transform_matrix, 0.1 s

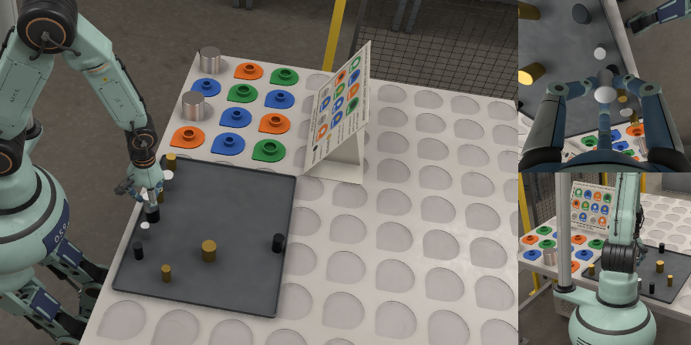R 285 99 134, 0 -1 -100, -56 83 -1, 25, tips 0 -19 146, 18 11 146, -18 11 146. Base. Camera 643 -792 1292, -5 67 -74, 99 16 7
matrix: -0.831 -0.556 0.005 0.285 -0.556 0.831 -0.009 0.099 0.001 -0.010 -1.000 0.134; gripper: 0.025; thumb: 0.000 -0.019 0.146; index: 0.018 0.011 0.146; middle: -0.018 0.011 0.146
base: 0.000 0.000 0.000

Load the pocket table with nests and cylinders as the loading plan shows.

matrix: -0.832 -0.555 0.001 0.288 -0.555 0.832 0.004 0.161 -0.003 0.003 -1.000 0.131; gripper: 0.010; thumb: 0.000 0.006 0.132; index: -0.013 -0.008 0.124; middle: 0.012 -0.006 0.125
